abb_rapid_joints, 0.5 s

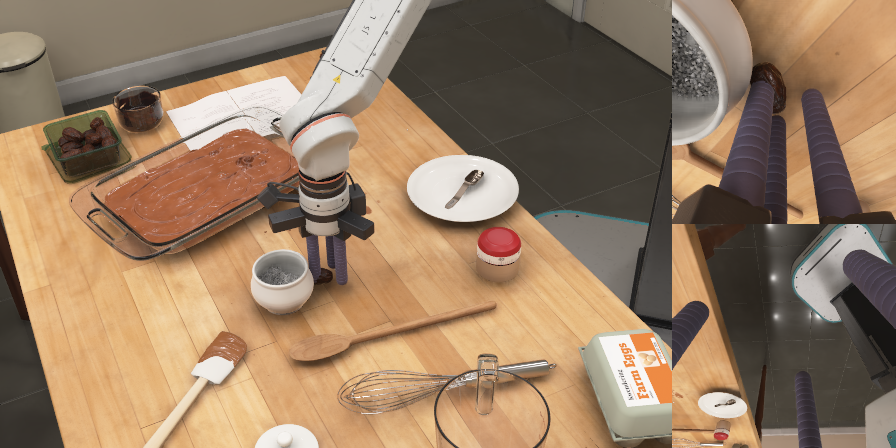R joints 124 21 77 113 92 94 -123, 433 41 252, 0 0 -100, 0 -100 0, 116. L joints 135 51 -41 68 20 -56 -40, 383 826 19, 0 0 -100, 17 -99 0, 28. Torso joints 786. Camera -8 1716 892, 30 -72 -63, -94 -35 -5
T_ROB_R: MoveAbsJ [124.2,21.0,76.8,113.1,91.5,93.8,-122.8], vmax, fine, tool0;
T_ROB_R: g_MoveTo 116.0;
T_ROB_L: MoveAbsJ [134.8,50.7,-41.3,68.2,19.6,-56.2,-39.9], vmax, fine, tool0;
T_ROB_L: g_MoveTo 28.0;
Set_torso [786.4];

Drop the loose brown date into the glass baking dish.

T_ROB_L: MoveAbsJ [141.4,43.4,-45.2,76.4,20.0,-56.2,-37.7], vmax, fine, tool0;
T_ROB_L: g_MoveTo 25.5;
